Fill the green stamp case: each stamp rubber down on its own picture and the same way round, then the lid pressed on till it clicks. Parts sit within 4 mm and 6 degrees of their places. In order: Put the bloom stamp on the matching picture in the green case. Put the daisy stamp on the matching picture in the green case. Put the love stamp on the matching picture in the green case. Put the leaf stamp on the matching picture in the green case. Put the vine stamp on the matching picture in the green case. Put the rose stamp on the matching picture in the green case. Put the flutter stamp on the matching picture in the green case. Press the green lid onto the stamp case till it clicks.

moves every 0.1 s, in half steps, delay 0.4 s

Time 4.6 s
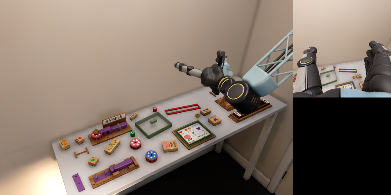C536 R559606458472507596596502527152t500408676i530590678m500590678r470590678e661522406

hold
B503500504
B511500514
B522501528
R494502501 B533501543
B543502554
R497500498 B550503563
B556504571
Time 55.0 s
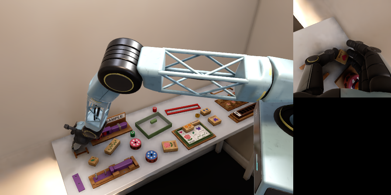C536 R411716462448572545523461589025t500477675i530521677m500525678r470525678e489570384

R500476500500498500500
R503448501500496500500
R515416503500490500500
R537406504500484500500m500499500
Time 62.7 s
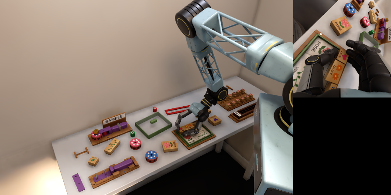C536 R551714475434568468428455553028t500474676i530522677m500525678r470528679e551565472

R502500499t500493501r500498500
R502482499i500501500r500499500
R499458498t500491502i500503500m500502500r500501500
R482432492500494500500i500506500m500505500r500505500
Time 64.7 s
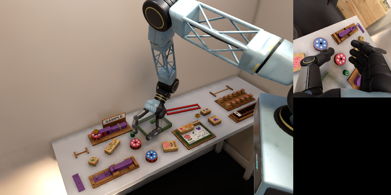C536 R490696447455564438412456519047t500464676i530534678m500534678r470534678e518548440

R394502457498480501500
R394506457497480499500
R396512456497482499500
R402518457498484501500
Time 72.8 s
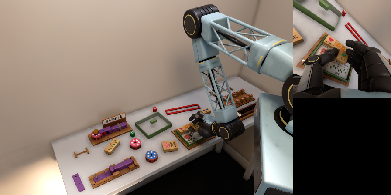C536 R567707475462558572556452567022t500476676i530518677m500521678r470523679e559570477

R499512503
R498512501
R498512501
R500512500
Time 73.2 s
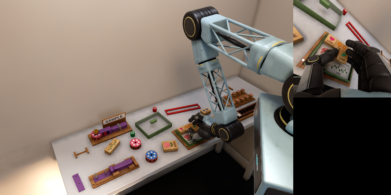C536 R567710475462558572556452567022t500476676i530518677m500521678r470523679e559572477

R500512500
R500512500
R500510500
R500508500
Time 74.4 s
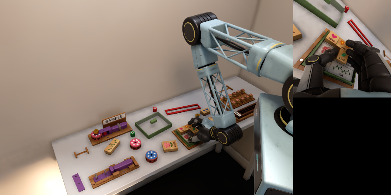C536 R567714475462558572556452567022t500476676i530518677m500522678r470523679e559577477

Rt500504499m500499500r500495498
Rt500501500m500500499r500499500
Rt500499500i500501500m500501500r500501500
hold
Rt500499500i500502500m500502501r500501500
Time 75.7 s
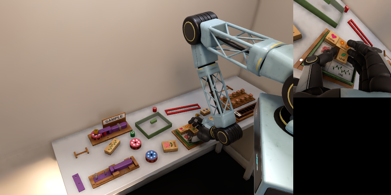C536 R567714475462558572556452567035t500470676i530527677m500528678r470530678e559577477

R500468500500502500500
R489444497500504500500t500497500i500503500m500503500r500502500
R463426491500512500500t500495500i500505500m500505500r500505500
R432428486500518500500i500505500
R404446481500524500500m500503500
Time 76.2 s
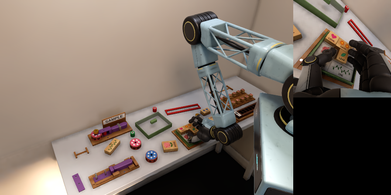C536 R567711475463558572557453567037t500468676i530529678m500529678r470529678e560574477

R390470478500526500500
R383486477500528500500
R382496476500530500500
R382500476498530501500
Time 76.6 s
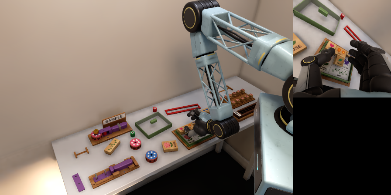C536 R556698473471558576564453561046t500464676i530534678m500533678r470533678e554558473

R382500476498530501500
R382500476498532501500
R384500475497532499500
R384500475498532501500e456516468
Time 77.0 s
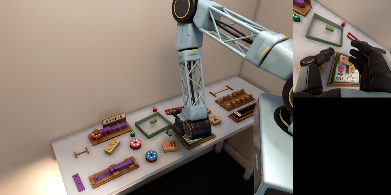C536 R535697468485558580574453549047t500464676i530534678m500534678r470534678e542553465

R383500477498532501500
R384500479498532501500
R383500477498530501500
R385500476498528501500e451544459
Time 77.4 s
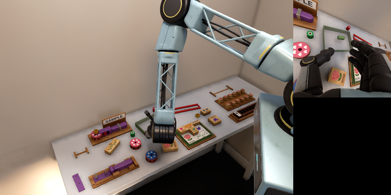C536 R509697463504560580584454529047t500464676i530534678m500534678r470534678e532555457

R384502479501528502500e453550458
R384506479501528502500e452556454
R388514477499524503500
R397522478499522503500
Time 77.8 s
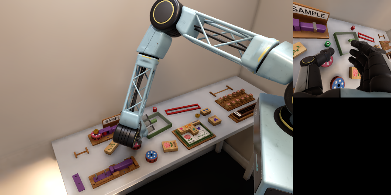C536 R486697457522561577588455511047t500464676i530534678m500534678r470534678e522561449

R418532485501518502500
R445536492501512502500
R472534495501506502500
R490518499
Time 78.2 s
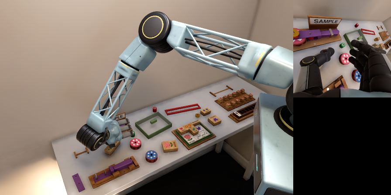C536 R466698453534561571589455496047t500464676i530534678m500534678r470534678e512574439

hold
hold
R503500501
hold
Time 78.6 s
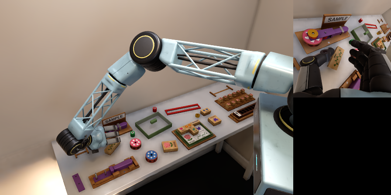C536 R456705451540561568589455488047t500464676i530534678m500534678r470534678e508584432

hold
hold
R502518496t500502500i500498500m500498500r500498500
R505538493498498501500t500503500
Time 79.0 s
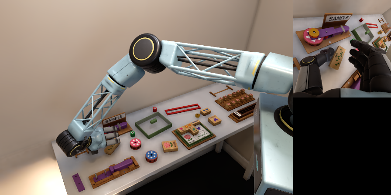C536 R456705451539561569589456488047t500464676i530534678m500534678r470534678e508583432

R504550491t500501500
R502544496500498500500t500501500i500498500
R502534499500498500500i500499500
R500522500
R500510500i500501500
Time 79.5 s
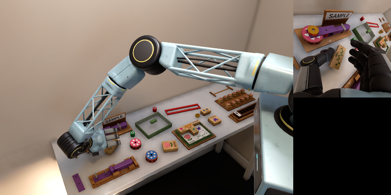C536 R457711450539562568589456489044t500465676i530532678m500532678r470532678e507588431

hold
hold
Rt500501501i500498500m500498500r500498500
Rt500504501i500494500m500495500r500495500
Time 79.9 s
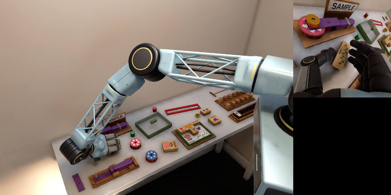C536 R457716450538562569589456490043t500466675i530532678m500532678r470532678e507591430

Rt500507501i500490500m500491500r500491500
Rt500510500i500489500m500489500r500489500
Rt500511500i500494500m500489500r500489500
Rt500501500i500494500m500494500r500495500
Ri500496500m500492499r500500499
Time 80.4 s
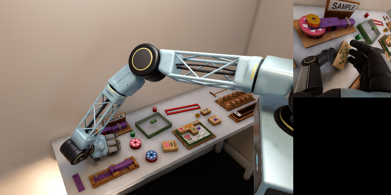C536 R457716450538562569590457490037t500469676i530529678m500529678r470529678e507591430

Rt500505498i500498499m500496498r500497498
Rt500509497i500498499m500495498r500496499
Rt500511497i500498499m500495498r500495499
Rt500510497m500493498
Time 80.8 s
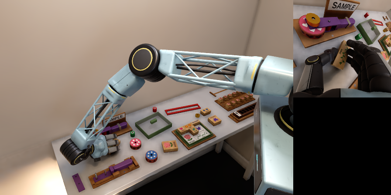C536 R457716450538562569589456490028t500473677i530519678m500524680r470522679e507591429

Rr500494498
Rr500493498
Rt500507498
hold
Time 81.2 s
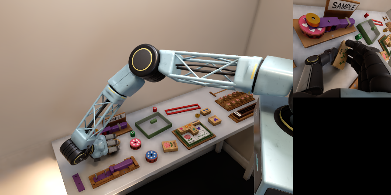C536 R457716450538562569589456490025t500476676i530517678m500524679r470522679e507592429

hold
R503478501500496500500
R505452501500490500500
R520428502500478500500t500506498m500497499e521416541
R539426503498468501500t500505498i500501500m500501500
R560434507500462500500t500506498m500501500
R575452510500458500500t500507498i500500499r500492498
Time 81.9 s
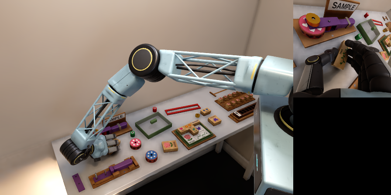C536 R457714450537561570589456492021t500476676i530517677m500521678r470523679e507587431

R587466510499454498500m500499500
R598480513499452498500r500491497
R605490514501448497500e545442539
R606498513501446497500e549456541
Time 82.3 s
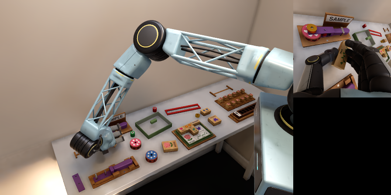C536 R466700451520562576589456512021t500476676i530517677m500520678r470523679e514567441

R602498513499446498500
R599500515499448498500t500506498
R596500514500448500500i500500501m500500499r500492497e537476527
R590500513500450500500t500505498i500501501m500501500e532482523
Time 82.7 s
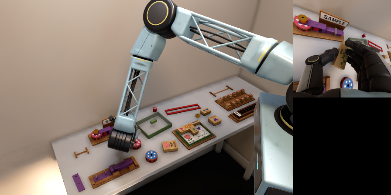C536 R484697454492561579579455542021t500477676i530516676m500520678r470523679e524554449

R585500511500450500500e539490531
R581500513500452500500t500506498m500499500r500491497
R580500514500454500500t500507498i500499500
R578500515500454500500
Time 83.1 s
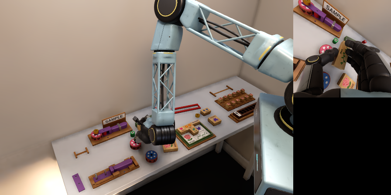C536 R506697457462561569555455570021t500477676i530517677m500521678r470523679e532548455

R577500513500454500500
R578500515500454500500
R579498517501452502500
R579498517501450502500
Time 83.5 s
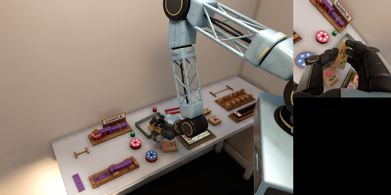C536 R519697459444561556533455583021t500477676i530517677m500521678r470523679e542548463

R582500518501450502500
R584500518500450500500
R588502521500448500500e542512522
R594502522500446500500e537516520
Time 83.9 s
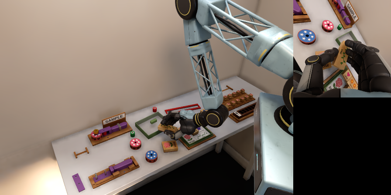C536 R535697462429561535504454589021t500477676i530516677m500521678r470523679e554548471

R599504524500444500500e534528519
R605506525501444502500
R606514524500444500500
R601524523500448500500
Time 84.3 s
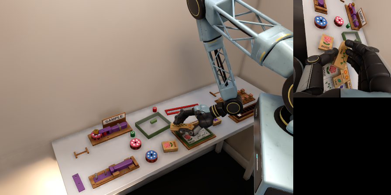C536 R552697465421561509474454585021t500477676i530516677m500521678r470523679e563550475

R581534520500456500500
R552540514498468501500
R526536508500480500500
R507522505500490500500t500506498i500501500m500501501
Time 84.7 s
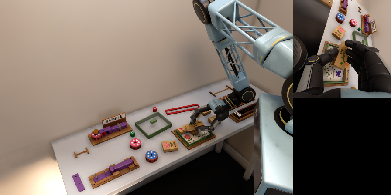C536 R573698468424561479444454569021t500477676i530516677m500521678r470523679e570558480

R501506502t500505499
Rr500492497
hold
Rt500503499i500502500m500498499r500494498
